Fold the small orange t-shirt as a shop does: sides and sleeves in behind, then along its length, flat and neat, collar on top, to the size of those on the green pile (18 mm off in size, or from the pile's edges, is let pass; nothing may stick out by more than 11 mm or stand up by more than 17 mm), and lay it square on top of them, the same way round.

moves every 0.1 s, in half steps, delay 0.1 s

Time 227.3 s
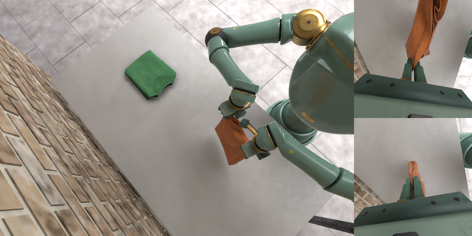C572 R534736323491599494588511546007e524706392 L552736286489599494589513545007e619685252

R474498497506472504500e498490498 L509498520506472506500
R474498495506472504500e498492494 L509498518506472506500
R478498495506472504500e498494494 L507498516506474504500
R486498495504482504500 L503498512504484502500
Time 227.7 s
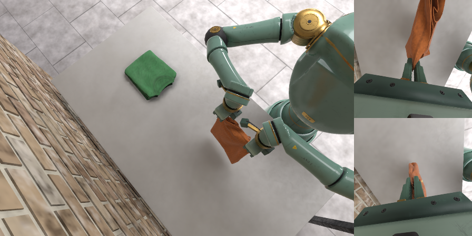C572 R529736322489599496577511563007e523704391 L554736290486599495577514562007e620683251

L502498506502494502500
hold
R502498502500500500500
hold
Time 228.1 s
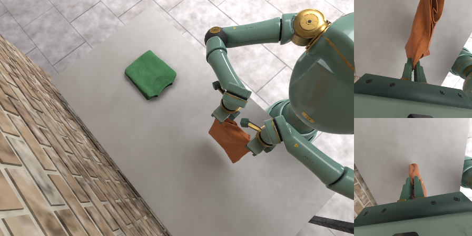C572 R527736321487599497571511569007e523704391 L554735292485599496572514568007e620683251

hold
R500500500500498500500 L502500502502496500500
R492498498504488502500 L504500508504488502500
R482498493506478502500 L505498516506478504500
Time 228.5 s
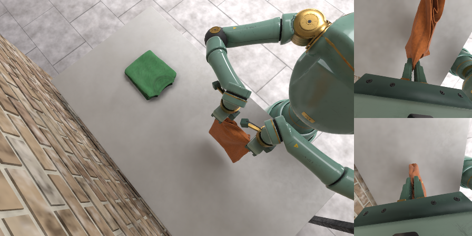C572 R527736321488599497570511570007e523704391 L554736292485599496571513569007e620683251

R476498491508472504500e496488490 L505496520508472506500
R478498493508472504500e496482490 L505498524508472506500
R478498493508472504500e496484490 L503498524508472504500
R480498491508472504500 L503498524510472504500
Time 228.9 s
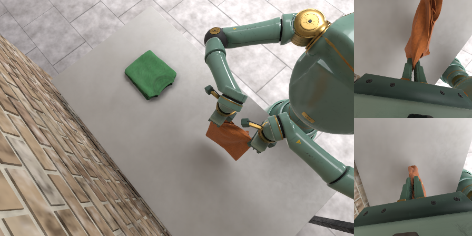C572 R522735320485599500555508583007e523702389 L555735296481598498556512582007e620682250

R483498487508470504500 L503498524510472506500
R485498487510472502500 L501498524510472506500
R485498487510472502500e499488482 L501498526510472504500
R485498487508472502500e499486484 L499498528510472504500
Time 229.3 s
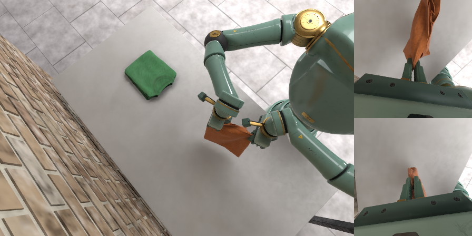C572 R518735317483599504537502593007e523701385 L555735301478597500537508592007e620680251

R485496487508472502500e501490484 L497498528510472504500
R487498487510472502500e501492482 L497498526510472504500
R487498487510472502500e501494482 L497498526512472505500
R487498487508472502500e501494484 L495498528512474505500
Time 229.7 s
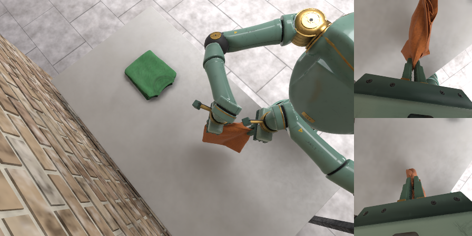C572 R515735315481598507517496599007e522699381 L554735307475597502517502598007e618679253

R489496488508472502500e501490486 L493498528510474504500
R490498490510472502500e501492484 L493498528510472504500
R490498490510472502500e501492482 L493498528512472505500
R493498488510472500500e501490482 L491498528514474505500
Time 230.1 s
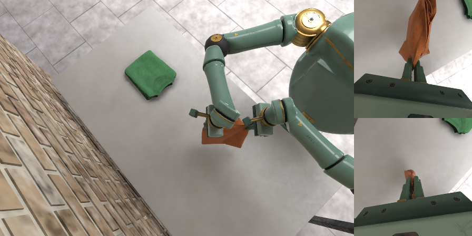C572 R512735312479597510497490599007e523697378 L552735312471596504497495600007e617678256

R493498486510472500500e503492480 L489498528514474505500
R495498486510472500500 L489498528512472505500
R497498486510472500500 L489498528512472503500
R497498488510472500500e503492482 L487498527512474503500
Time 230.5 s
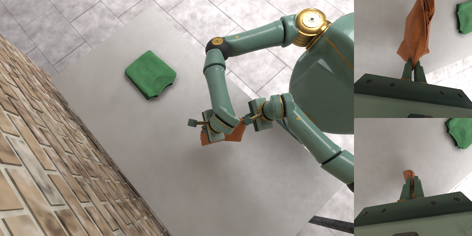C572 R511735309477596512477482596007e523696374 L550735318467594507478485597007e615677259

R499498488510472500500e501486484 L485498525512474505500
R498498490512472501500e503492482 L483498523514474505500
R500498490512472501500e503492482 L483498523514474503500
R500496490510474500500e503488484 L481496525514474503500
